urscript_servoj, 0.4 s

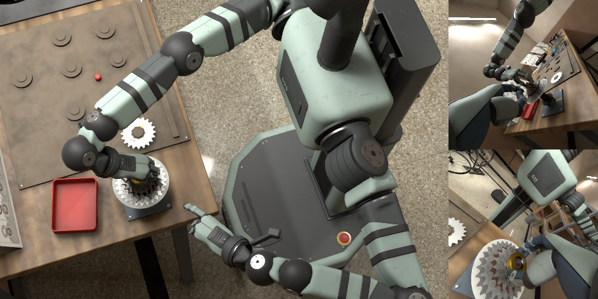R joints 106 -17 34 27 -8 -109 -125, 502 48 993, -1 -1 -100, -97 23 1, 34, tips 13 17 104, 21 63 105, 6 65 105, -8 36 46. L joints 122 95 63 133 31 -15 -96, 406 208 998, 27 -39 -88, -50 72 -48, 0, tips 27 -65 79, 24 -93 102, 4 -34 54, -8 -32 49. Torso joints 696. Base. Camera 500 597 2453, -13 -35 -93, -95 31 1
servoj([1.8518, -0.3005, 0.6018, 0.4726, -0.1336, -1.8949, -2.1822]) # right
rq_move(147) # right
set_thumb([0.013, 0.017, 0.104]) # right
set_index([0.021, 0.063, 0.105]) # right
set_middle([0.006, 0.065, 0.105]) # right
set_ring([-0.008, 0.036, 0.046]) # right
servoj([2.1350, 1.6575, 1.0934, 2.3273, 0.5325, -0.2673, -1.6736]) # left
rq_move(255) # left
set_thumb([0.027, -0.065, 0.079]) # left
set_index([0.024, -0.093, 0.102]) # left
set_middle([0.004, -0.034, 0.054]) # left
set_ring([-0.008, -0.032, 0.049]) # left
set_torso([0.696])
set_base([0.000, 0.000, 0.0000])

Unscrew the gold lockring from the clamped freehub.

servoj([2.0703, -0.0053, 0.7723, 1.0824, 0.0684, -1.2666, -1.8023]) # right
rq_move(135) # right
set_thumb([0.012, 0.015, 0.104]) # right
set_index([0.020, 0.065, 0.105]) # right
set_middle([0.006, 0.068, 0.105]) # right
servoj([2.1361, 1.6590, 1.0950, 2.3304, 0.5343, -0.2660, -1.6722]) # left
set_thumb([0.028, -0.066, 0.080]) # left
set_ring([-0.008, -0.032, 0.050]) # left
set_base([0.000, 0.000, -0.0001])
